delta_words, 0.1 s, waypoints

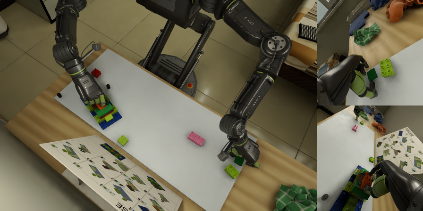R -216 778 428, -1 100 -1, 62 0 -78, 20, tips 15 25 124, 15 75 125, 6 45 63, -10 43 56, -22 42 51. L 346 865 212, 0 100 1, -86 0 52, 29, tips 16 -16 107, 16 -77 107, 6 -43 74, -10 -41 66, -21 -39 59. Base. Camera 877, 3 89 46, 100 -3 0

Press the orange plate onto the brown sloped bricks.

R left 2 down 21 away 4 tipaway 1 close 16t501515497i502485498m500500500r500500500l501500501 L left 1 down 4 open 1t500500500i500501500m500499499r500501499l501500500 B500500500
